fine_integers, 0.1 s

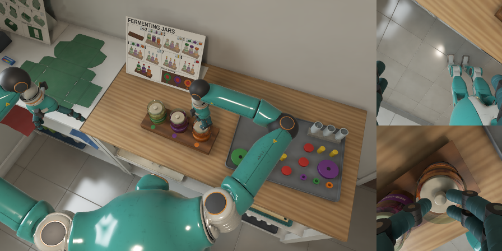R 422 -231 147, -1 0 -100, -89 -46 1, 18, tips 0 -18 145, 12 16 147, -12 16 147. L 397 272 340, 0 0 -100, 0 -100 0, 126, tips 0 75 145, 12 -74 147, -12 -74 147. Base. Camera -73 -181 1088, 46 1 -89, -11 -99 -7
42237,-23103,14718,26828,-16238,-44,1754,0,-1816,14516,1151,1649,14667,-1152,1647,14675,39726,27217,34041,-31403,-39,10,12610,0,7513,14545,1151,-7404,14656,-1152,-7404,14655,0,0,0

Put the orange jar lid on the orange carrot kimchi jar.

40941,-25008,17518,26889,-16112,-59,5078,0,-3816,14516,1151,3749,14667,-1151,3747,14675,39700,27227,34051,-31404,-42,4,12610,0,7513,14545,1151,-7404,14656,-1152,-7404,14655,-10,5,0
